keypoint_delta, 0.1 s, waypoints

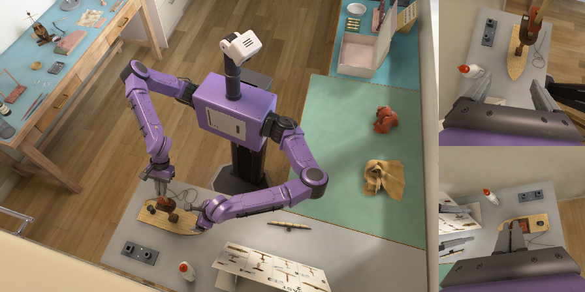R -295 998 424, -13 88 -46, -96 1 29, 7. L -161 1080 346, -48 87 15, 30 0 95, 82. Base. Camera 1380, -6 85 53, 100 7 0

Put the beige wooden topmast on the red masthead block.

R500500500521499494479499507 L503502499497498496506504510 B500500500
